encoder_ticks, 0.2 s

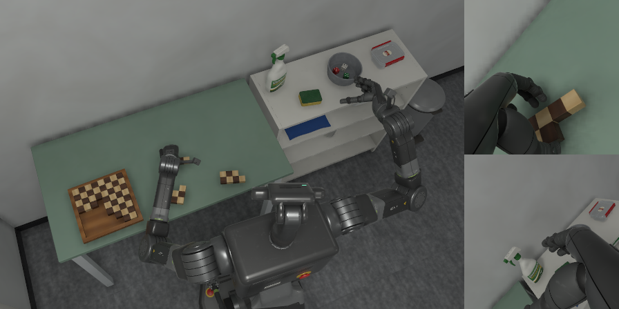R joints 7 62 44 126 -112 84 -87, 401 -422 470, 67 60 -44, 63 -77 -9, 96, tips 15 -12 123, 21 106 124, 4 106 125, -13 107 122, -28 104 102. L joints 27 25 -29 90 23 -65 17, 537 188 32, 2 0 -100, -98 19 -2, 60, tips 15 -9 124, 24 -84 126, 6 -83 126, -9 -40 66, -21 -39 60. Torso joints 358. Base. Camera -262 265 1661, 42 -17 -89, -32 -95 3
2128,2754,2547,3482,779,3000,1052,96,15,-12,123,21,106,124,4,106,125,-13,107,122,-28,104,102,2352,2329,1717,3077,2307,1303,2243,60,15,-9,124,24,-84,126,6,-83,126,-9,-40,66,-21,-39,60,358,0,0,2048

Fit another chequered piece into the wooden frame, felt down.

2128,2754,2547,3482,779,3000,1052,96,15,-12,123,21,106,124,4,106,125,-13,107,122,-28,104,102,2348,2325,1714,3064,2302,1319,2240,52,15,-12,124,24,-81,126,6,-78,126,-10,-40,66,-21,-39,59,358,0,0,2048
